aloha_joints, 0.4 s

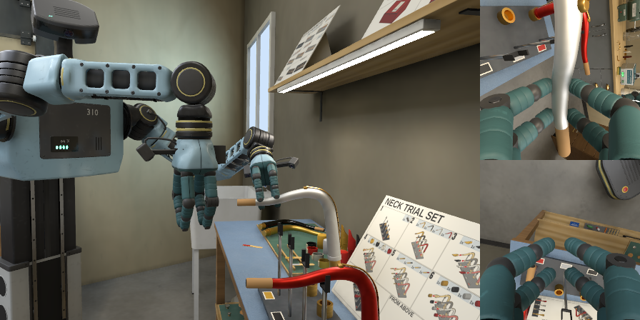R joints 101 5 -107 41 -70 88 66, 613 -85 285, 0 0 -100, -84 54 0, 9, tips 19 -13 131, 19 12 131, -19 13 131, -19 -13 131. L joints 33 42 -20 100 73 -65 143, 596 183 277, 53 -61 -59, 22 -58 79, 12, tips 19 15 129, 19 -14 130, -19 -13 129, -19 14 129. Torso joints 825. Base. Camera 1022 -524 427, -58 81 -7, 81 58 1
[0.571, 0.727, -0.357, 1.743, 1.281, -1.138, 2.488, 0.11, 0.019, 0.015, 0.129, 0.019, -0.014, 0.130, -0.019, -0.013, 0.129, -0.019, 0.014, 0.129, 1.767, 0.089, -1.874, 0.716, -1.230, 1.533, 1.157, 0.08, 0.019, -0.013, 0.131, 0.019, 0.012, 0.131, -0.019, 0.013, 0.131, -0.019, -0.013, 0.131, 0.825, 0.000, 0.000, 0.000]

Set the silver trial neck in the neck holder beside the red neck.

[0.898, 0.373, -0.481, 1.224, 1.201, -1.118, 2.633, 0.00, 0.018, -0.006, 0.119, 0.018, 0.019, 0.110, -0.020, 0.018, 0.110, -0.020, -0.018, 0.109, 1.769, 0.092, -1.874, 0.722, -1.230, 1.533, 1.160, 0.08, 0.019, -0.013, 0.131, 0.019, 0.012, 0.131, -0.019, 0.013, 0.131, -0.019, -0.013, 0.131, 0.825, 0.000, 0.000, 0.000]
